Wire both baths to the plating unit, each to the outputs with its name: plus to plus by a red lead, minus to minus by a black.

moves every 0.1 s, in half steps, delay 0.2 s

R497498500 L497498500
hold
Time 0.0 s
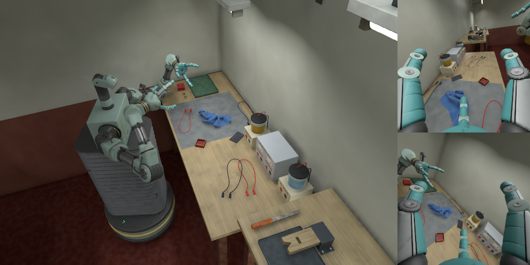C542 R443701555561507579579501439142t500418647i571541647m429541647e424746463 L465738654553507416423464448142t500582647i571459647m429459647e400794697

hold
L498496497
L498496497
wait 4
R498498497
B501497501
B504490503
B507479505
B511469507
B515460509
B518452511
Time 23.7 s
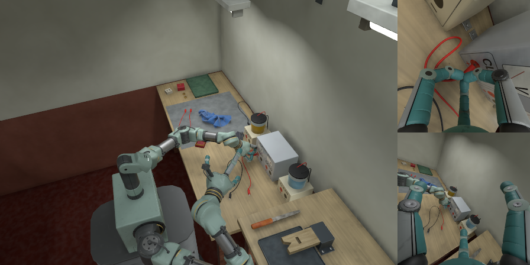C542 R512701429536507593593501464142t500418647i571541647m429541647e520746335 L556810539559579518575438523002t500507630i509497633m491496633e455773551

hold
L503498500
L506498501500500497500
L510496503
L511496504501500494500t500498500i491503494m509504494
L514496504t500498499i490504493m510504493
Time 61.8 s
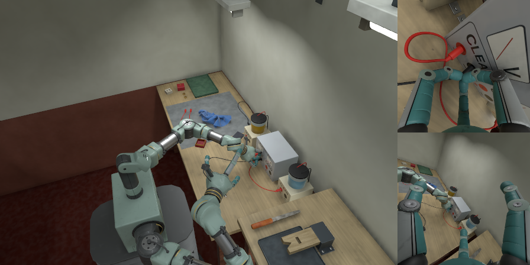C542 R512701429536507593593501464142t500418647i571541647m429541647e520746335 L561810529560578520574437525002t500504629i509494633m491494633e463758547

hold
L504496502
L498496501
L494496499
L493496498
L493496498
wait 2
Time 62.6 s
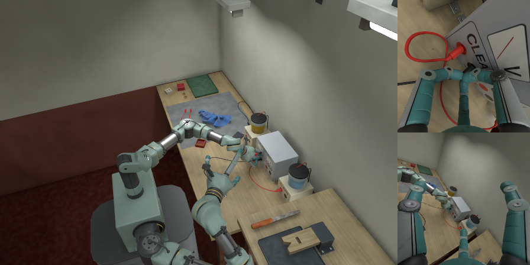C542 R512701429536507593593501464142t500418647i571541647m429541647e520746335 L561810529560577520573437525001t500505630i509496634m491495633e462758548

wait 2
Lt500498499i490504493m509504493
L496494498t500504501i497500496m502500496
Lt500512503i505496499m495496499
Lt500514503i508494499m492494499
Lt500512502i509493500m491494500
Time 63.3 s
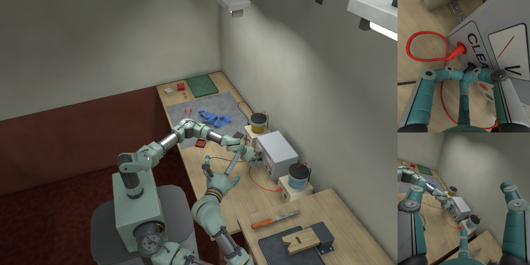C542 R512701429536507593593501464142t500418647i571541647m429541647e520746335 L561810529560577520573437525004t500509631i509496633m490495632e462758548

Lt500505500i506496500m494497500
Lt500503500m498499500
Lt500503501
hold
L501496502t500504502
L501494502
L500492500t500504502
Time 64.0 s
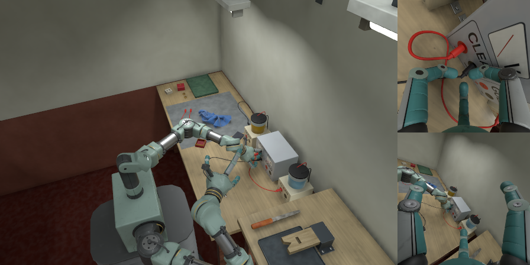C542 R512701429536507593593501464142t500418647i571541647m429541647e520746335 L560810529560577520573437525023t500519631i518490632m483490632e462758548

L497486500
L492478499t500505502
L485468497t500504502
L478460495
L473458491t500500501
L473460491t500498499e490472510
